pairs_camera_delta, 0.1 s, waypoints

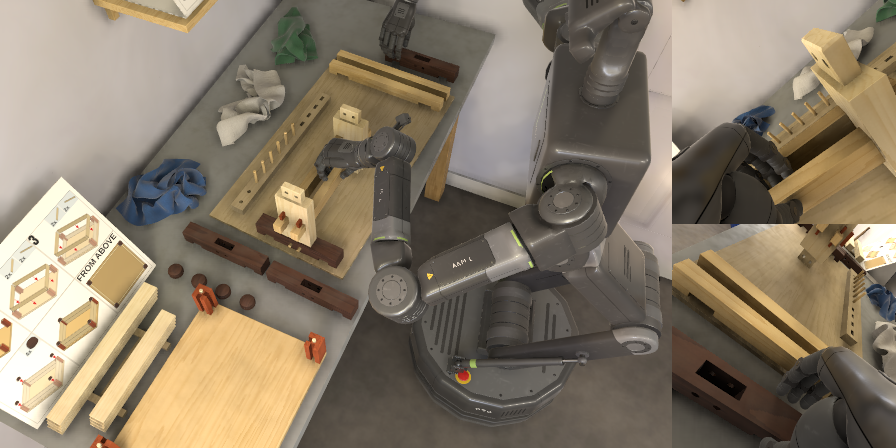R 191 -513 1752, 3 55 84, -48 74 -47, 43, tips 15 18 124, 21 76 125, 4 76 125, -12 77 122, -28 79 109. L 3 -124 1391, -15 48 86, 86 50 -12, 15, tips 15 -31 124, 21 -61 125, 4 -62 125, -13 -63 121, -27 -57 108. Base. Camera 1223, -3 -55 -83

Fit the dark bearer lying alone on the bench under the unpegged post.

R: position x=+0 y=+5 z=+8 rotation rx=+0.0 ry=-0.1 rz=+0.0 grip=+1 thumb thumb_x=+0 thumb_y=+0 thumb_z=+0 index index_x=+0 index_y=-1 index_z=+0 middle middle_x=+0 middle_y=+0 middle_z=-1 ring ring_x=+0 ring_y=+0 ring_z=+0 little little_x=+0 little_y=+0 little_z=+0 | L: position x=+0 y=-1 z=+1 rotation rx=+0.6 ry=+0.2 rz=-0.2 grip=-15 thumb thumb_x=+3 thumb_y=-23 thumb_z=-8 index index_x=-1 index_y=+15 index_z=-5 middle middle_x=+0 middle_y=+6 middle_z=-2 ring ring_x=+0 ring_y=+2 ring_z=-1 little little_x=+0 little_y=+0 little_z=+0
